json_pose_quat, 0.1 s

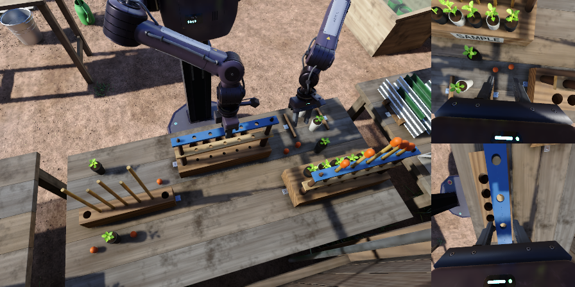R 498 -4 1009, 0 0 -100, 100 -1 0, 43. L 490 329 920, 34 0 -94, 1 -100 0, 41. Base. Camera 943 -172 1780, -46 13 -88, 26 97 1
{"right": {"position": [0.498, -0.004, 1.009], "rotation": [0.001, 0.710, 0.704, 0.000], "gripper": 0.043}, "left": {"position": [0.490, 0.329, 0.920], "rotation": [0.001, 0.985, 0.003, 0.174], "gripper": 0.041}, "base": [0.000, 0.000, 0.000]}

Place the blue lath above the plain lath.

{"right": {"rotation": [0.002, 0.710, 0.704, -0.001], "gripper": 0.050}}
